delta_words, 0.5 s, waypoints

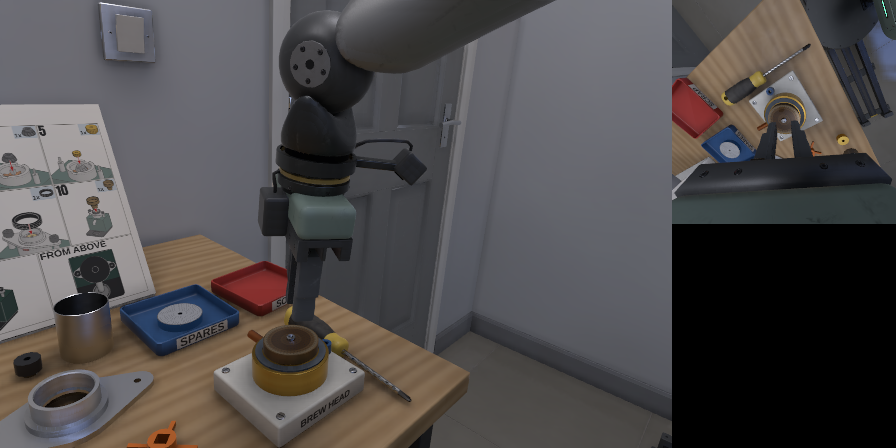R -25 211 397, -8 99 9, 30 10 -95, 20. Camera 323, 2 31 95, 100 -5 0

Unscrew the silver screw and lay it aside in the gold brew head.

R left 9 down 22 away 2 tipnear 5 cw 15 tipright 4
